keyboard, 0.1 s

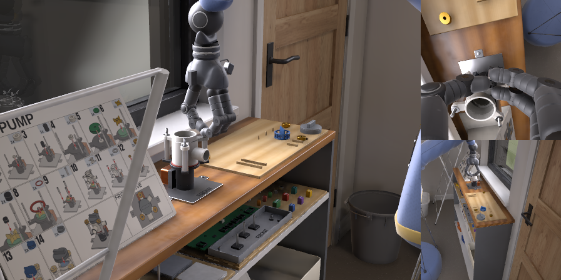R -8 438 1366, 0 100 0, 68 0 -73, 0, tips 0 -12 158, 15 7 159, -15 12 160. Camera 1427, 0 32 95, 100 0 0

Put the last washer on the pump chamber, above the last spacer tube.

> z3 thumb 0 -2 0 index 0 3 0 middle 0 1 0
